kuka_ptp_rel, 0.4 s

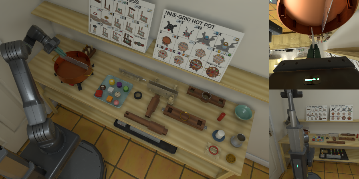R joints -43 52 65 -39 107 -42, 547 204 261, -2 -85 -53, 100 -3 0, 2. Torso joints 441. Base. Camera -96 -641 1336, 48 24 -85, 44 -90 0

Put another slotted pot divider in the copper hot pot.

PTP_REL {A1 -3.67, A2 3.14, A3 -0.27, A4 2.31, A5 -0.83, A6 4.08}
GRIP(0.0)
